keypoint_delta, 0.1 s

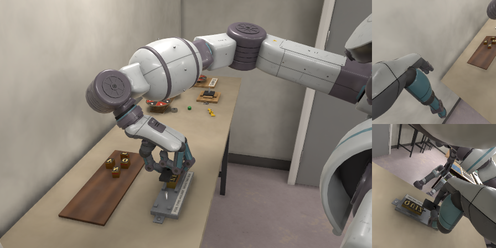R -45 439 569, 4 100 0, 97 -4 -25, 10, tips 24 36 133, 26 76 135, 9 56 78. L -309 255 238, 0 100 0, 77 0 -63, 119, tips 21 14 152, 30 -130 154, 6 -130 154. Camera 519, 0 46 89, 100 1 0

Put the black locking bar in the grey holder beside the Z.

R495530482508500497490500501t501510495i502488494m500500500 L500499500500500501500500501
